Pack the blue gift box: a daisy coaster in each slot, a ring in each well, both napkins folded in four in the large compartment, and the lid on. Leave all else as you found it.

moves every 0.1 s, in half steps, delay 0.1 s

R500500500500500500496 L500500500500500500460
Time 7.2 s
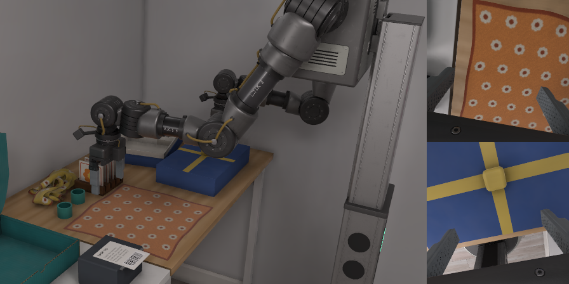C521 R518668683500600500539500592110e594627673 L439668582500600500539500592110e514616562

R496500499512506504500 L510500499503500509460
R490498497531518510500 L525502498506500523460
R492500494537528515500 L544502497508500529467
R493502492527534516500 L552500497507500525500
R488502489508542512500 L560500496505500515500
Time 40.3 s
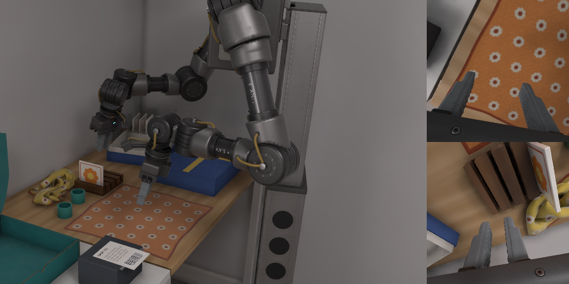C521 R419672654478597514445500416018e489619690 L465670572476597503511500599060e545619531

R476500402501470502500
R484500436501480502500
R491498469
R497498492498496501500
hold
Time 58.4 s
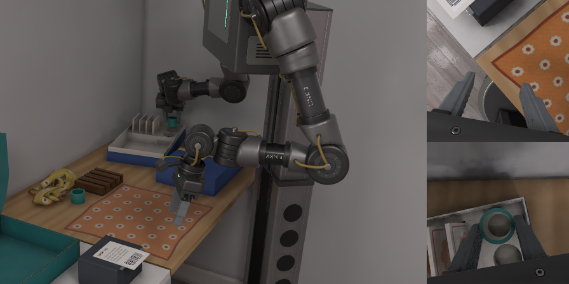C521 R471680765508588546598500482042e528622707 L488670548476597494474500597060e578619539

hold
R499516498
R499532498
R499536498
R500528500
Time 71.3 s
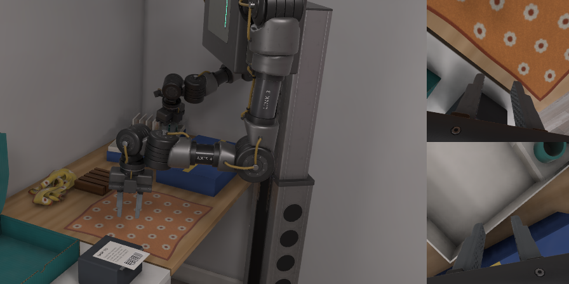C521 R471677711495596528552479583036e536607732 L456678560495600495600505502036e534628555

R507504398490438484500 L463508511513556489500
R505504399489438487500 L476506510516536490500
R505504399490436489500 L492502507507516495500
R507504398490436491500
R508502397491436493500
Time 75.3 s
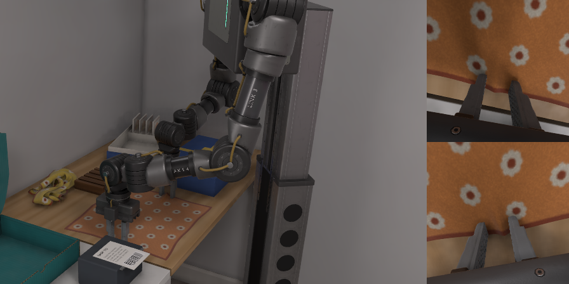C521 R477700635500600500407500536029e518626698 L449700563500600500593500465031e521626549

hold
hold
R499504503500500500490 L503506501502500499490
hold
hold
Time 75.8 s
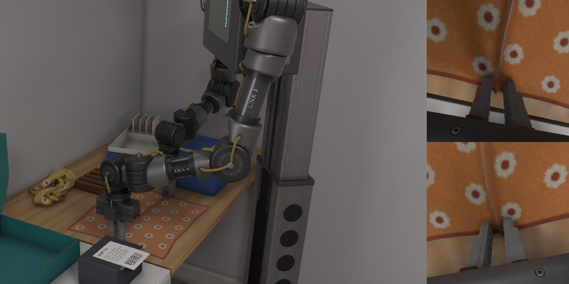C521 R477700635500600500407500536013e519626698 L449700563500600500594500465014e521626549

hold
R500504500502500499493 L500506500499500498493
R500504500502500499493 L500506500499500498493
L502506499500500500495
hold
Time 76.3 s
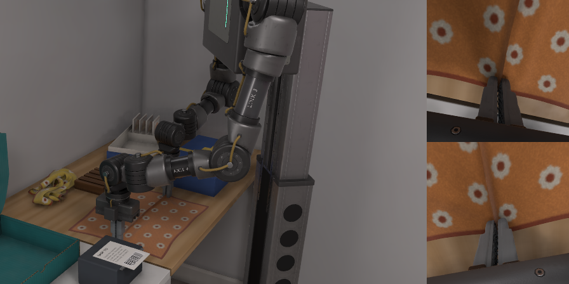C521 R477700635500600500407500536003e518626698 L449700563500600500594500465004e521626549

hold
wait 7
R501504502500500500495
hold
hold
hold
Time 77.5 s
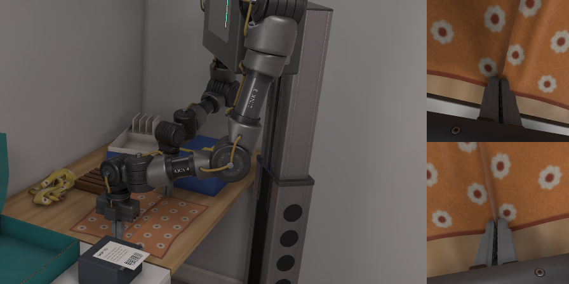C521 R477700635500600500407500536002e518626698 L449700563499600500594501465002e521626549

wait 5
R500500500 L502502499
R502492499 L504492499
R506468498499500504500 L508468497497502503500
R511442496497500510500 L511442496494500508500
R516430497495500510500 L515430495493500509500
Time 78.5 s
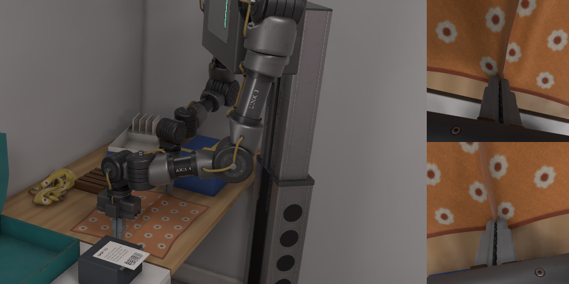C521 R477696635498600500407498536002e518626700 L450696562498600499593502464002e523627549

R518428496495500510500 L517428494493500509500
R515428495494500513500 L515428495493500509500
R513428493493500515500 L514430493493500509500
R514430493492500513500 L514430493494500508500
R517430494494500513500 L514430493494500506500
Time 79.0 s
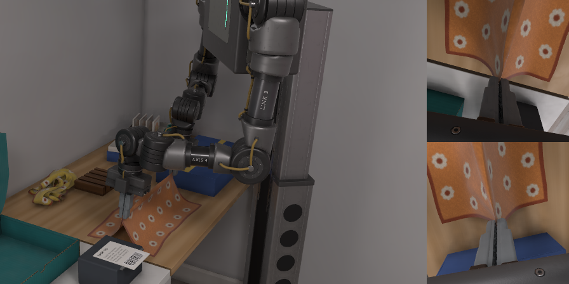C521 R481678633485599495407488536002e499622713 L454678561489599493593507464002e533628552

R518430496497500510500 L515428495494500506500e520500516
R516428497501500508500 L514426493493500509500e519500510
R518428496503500508500 L514428493493500509500e516500509
R511434496501500510500 L511436494494500508500
R489472504497500503500 L491474503
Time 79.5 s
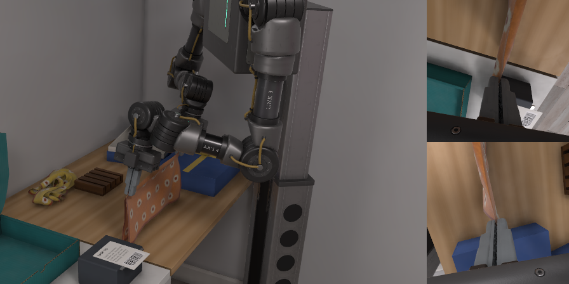C521 R485660632477597493409481536002e481619712 L457660560482598488592512463002e539628556

R468516511492500496500 L468516511501498502500
R457542517489498493500 L456540513502500499500
R455546518487498494500 L455544516504500499500
R460542514488498496500 L460542514504500501500
R463538511490498497500 L466536512504500501500
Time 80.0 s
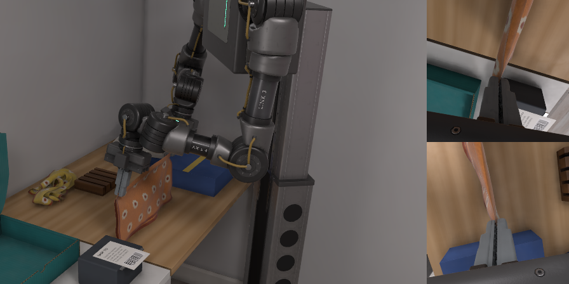C521 R477665635481597485408487536002e485617719 L449665563482598489592513464002e532628554

R462538511 L466536512504502501500
R455544518503502501500 L460540514
R448548520507502502500 L457546515503500501500
R446550521509502501500 L452548515
R450552522511502500500 L453548517504500499500
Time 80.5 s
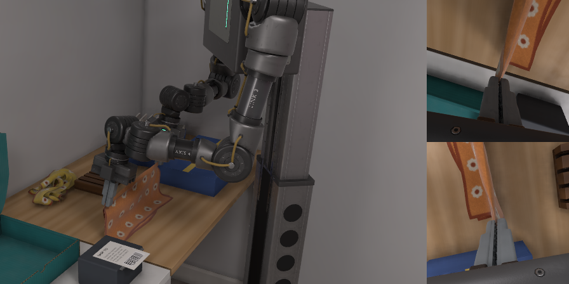C521 R469674638483597484407489536002e518622712 L441674566482598492592514464002e523626549

R450550522511500500500 L455546518
R454548520508500499500 L456546520503500501500
R456546520506500498500 L457544515503500501500
R455546518506500498500 L457546515
R457548517506502498500 L455546516504502501500
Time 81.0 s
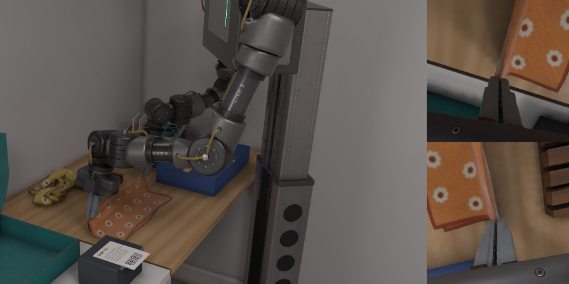C521 R456687644484598491407488536002e524625697 L428687571483598494592514464002e509623546

R455546518506502498500 L455546516
R456546520505500496500 L455544518502500499500
R465538514 L465536514
R482520509502500499500 L481518507
R494504502
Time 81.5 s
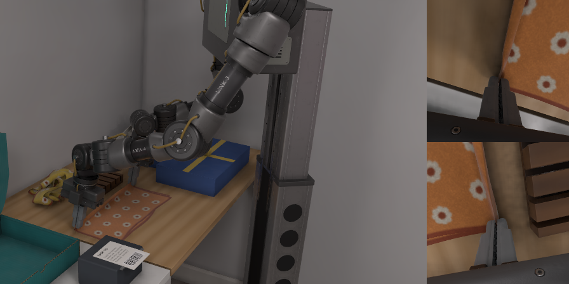C521 R445698647487599495407489536002e520627687 L418698575483599496592514464002e494616550

hold
hold
hold
hold
L498502501
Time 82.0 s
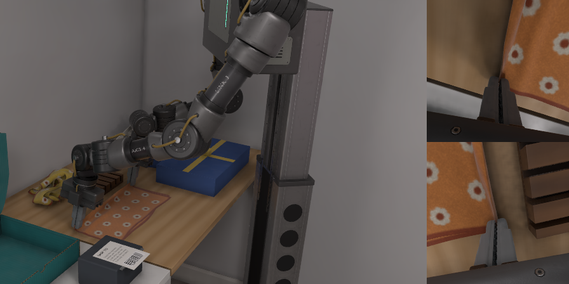C521 R445698648486599495407489536002e519627687 L418698575483598496592514464002e493616550

L501502502
L501502502
hold
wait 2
R500502500500500500520 L500500500502500499520
hold
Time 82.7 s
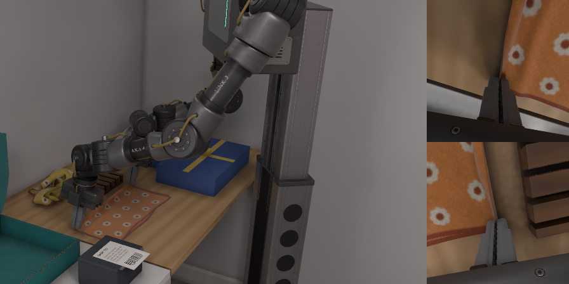C521 R445698648486599495407489536002e519627687 L417699575483598496592514464002e493616550

hold
hold
R498490501 L498492501
R494474502 L494474502
R492460501 L495460504
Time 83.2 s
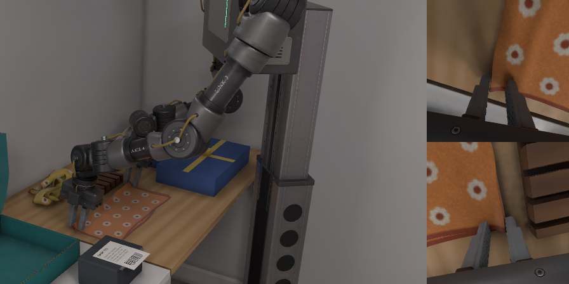C521 R445698648486599495407489536022e519627687 L417698575483599497592514464022e493616550

R490454497 L496454506
R491462493496494508514 L505462507499494503514
R491474486488480521500e543494489 L517474511501480508500
R491486480489470529500e545494497 L532486514503468509500
R492490471506466528500e484498546 L539492516506466506500
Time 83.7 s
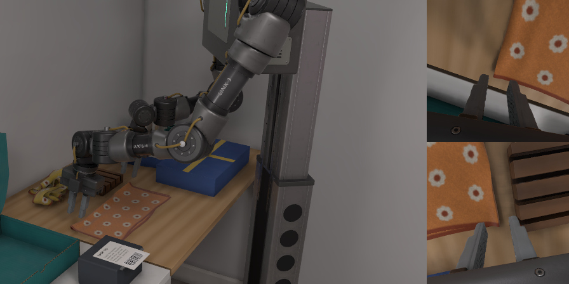C521 R443689646481598491406484531036e521627688 L418689577481598496594517470033e497618550

R491492469522468520500e405500586 L539496516508466504500
R489498470532466508500e358498571 L541498520509464501500
R488500470537462496500 L544498523508460499500
R487496464533458486500 L553496524509454497500
R490492459525454481500 L561494523511450496500
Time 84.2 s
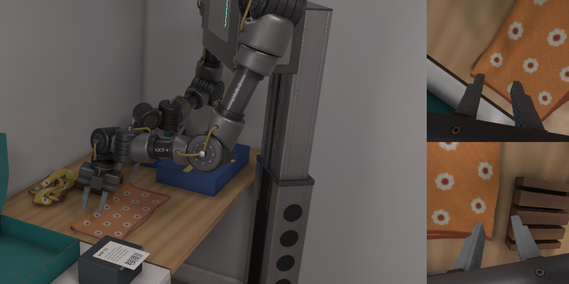C521 R440687639471596500405471496036e500626700 L428687581479598496598521502036e510623551

R492490452516448480500 L566494524514448497500
R490490453510446481500 L567494527515446499500
R485492452504446486500 L565494528515446499500
R485494452500444489500 L565494528515444499500
R485494452500444494500 L564494526516446497500
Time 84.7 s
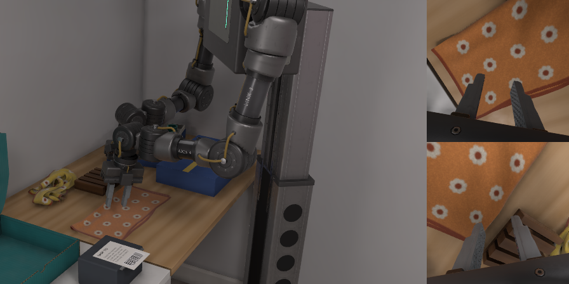C521 R437685628484599503414488451036e494627686 L445686588483599499586516548036e524627554

R487492451499444496500 L565494528519446493500
R487492451502444499500 L565494528518446491500
R488494453505446502500 L565494528515446488500
R485494458507452491500 L558494526502452482500
R488496466508458474500 L548496521491458474500
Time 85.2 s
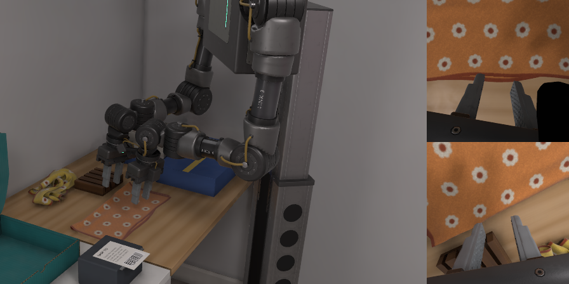C521 R434684617487599498443491418036e491627676 L460684594487599506557503582036e537628557

R492496477504474475500 L527498512490474478500
R498498488
hold
R503498503 L503498501
R501500504500500500500 L503498501498500501500
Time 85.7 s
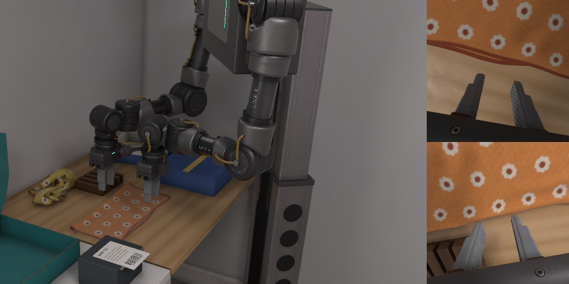C521 R432683610500600500465500407036e489625664 L468683597500600501535499594036e533628556

hold
hold
hold
hold
hold
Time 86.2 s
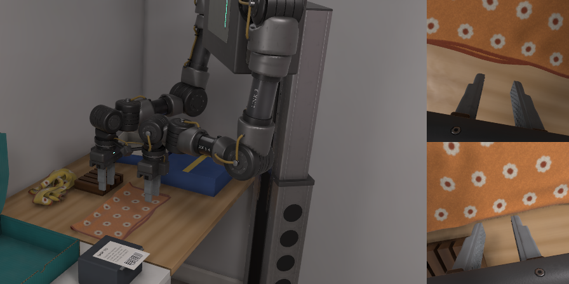C521 R432683611500600500465500406036e489625664 L468683597500600500535500594036e533628555

R503498501 L501498502
hold
hold
hold
R501500502
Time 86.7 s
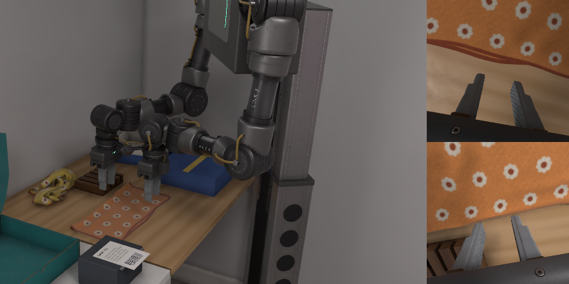C521 R432683611500600500465500407036e489625664 L468683598500600500535500594036e533628555

hold
R498508501 L497508499501502502500
R496528499500502500500 L492528496501502504500
R493544498 L488542496505502507500
R491550499500504500500 L484548497505504509500
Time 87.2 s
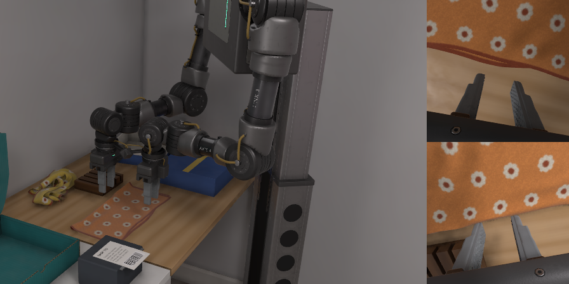C521 R432687611500600500464500407036e488625664 L467687597498600501536500593036e533628556

R491548499 L484548497503504509500
R491548499 L484548497503504509500e512500528
R493544498498502501500 L488544496503502508500e509498526
R497536499 L495536498
R500522500 L498524501
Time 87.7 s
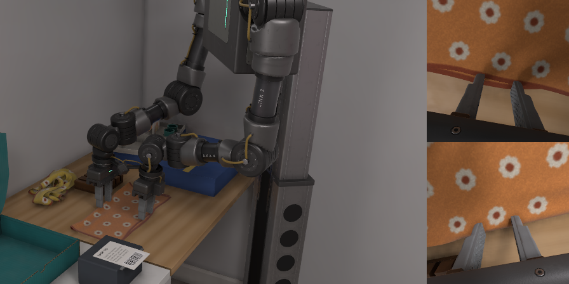C521 R430699611500600500462500408036e484624662 L464699596491600504539500592036e537628563

R500510500
hold
hold
R500506500500500500490 L502504499500500500490
hold
hold
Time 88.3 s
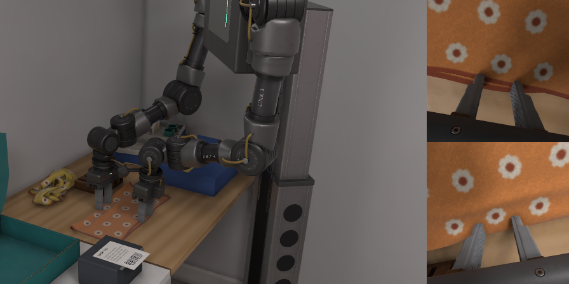C521 R430700611500600500462500408036e484623662 L463700597491599504539500592036e537628564

L499504498502500499497
R500506500500500500497
hold
hold
hold
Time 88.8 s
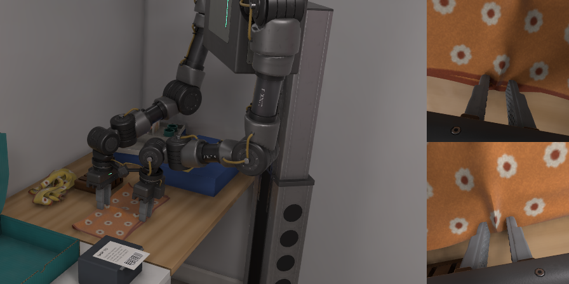C521 R430700611500600500462500408024e483623662 L464700597490599504539500592023e537628564

R501506502500500500490 L501504497500500500490
hold
hold
hold
R502506499500500500493 L500504500499500498493
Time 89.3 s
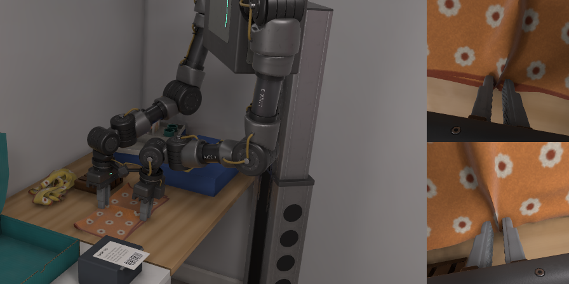C521 R430700611500600500461500408014e484623662 L464700596490599504539500592013e537628564

R502506499500500500493 L500504500499500498493
L500504500500500500495
hold
hold
hold
hold
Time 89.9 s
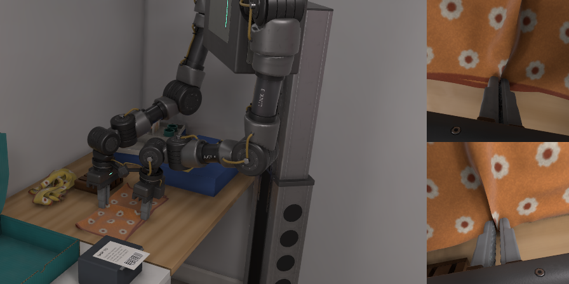C521 R430700611500600500461500408007e484623662 L463700597490599504539500592002e537628564

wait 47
R500504500
R501500502 L501498497
R500496500 L501496497
hold
hold
R501500502500500500495
hold
